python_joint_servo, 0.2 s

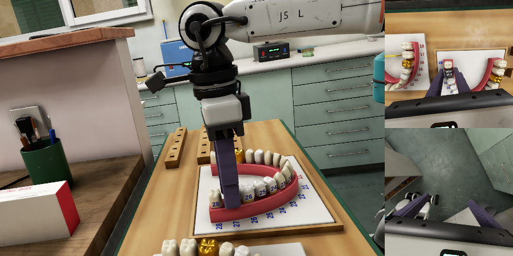R joints 148 61 -128 98 -63 102 -150, 407 -375 262, 0 0 -100, 0 -100 0, 128. L joints 90 121 -88 97 90 -92 24, 171 660 69, 0 0 -100, 76 -66 0, 34. Torso joints 353. Base. Camera -113 957 322, 72 -62 -31, -68 -72 -16
right.servo_j([2.588, 1.071, -2.234, 1.705, -1.105, 1.780, -2.615])
right.gripper.move(0.128)
left.servo_j([1.577, 2.115, -1.540, 1.686, 1.570, -1.604, 0.427])
left.gripper.move(0.034)
torso.move(0.353)
base.move(0.000, 0.000, 0.000)

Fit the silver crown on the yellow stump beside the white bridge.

left.servo_j([1.571, 2.116, -1.508, 1.687, 1.576, -1.631, 0.428])
left.gripper.move(0.040)
